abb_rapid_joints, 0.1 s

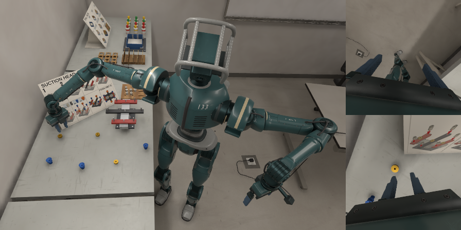R joints 78 90 -110 64 -75 61 -110, 288 -690 923, 0 -1 -100, -98 17 -1, 36. L joints 65 106 -65 134 -84 86 -101, 262 402 1090, 0 0 -100, 77 -64 0, 110. Torso joints 505. Base. Camera 802 202 1970, -64 -26 -72, -44 89 7
T_ROB_R: MoveAbsJ [78.4,90.2,-110.4,64.3,-75.1,61.0,-109.7], vmax, fine, tool0;
T_ROB_R: g_MoveTo 36.0;
T_ROB_L: MoveAbsJ [64.6,106.4,-64.5,134.4,-84.5,85.6,-100.5], vmax, fine, tool0;
T_ROB_L: g_MoveTo 110.0;
Set_torso [505.0];
Set_base [0.0,0.0,0.0];

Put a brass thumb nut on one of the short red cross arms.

T_ROB_R: MoveAbsJ [75.5,83.2,-111.5,53.0,-67.0,60.7,-118.1], vmax, fine, tool0;
Set_base [-0.1,0.0,0.0];
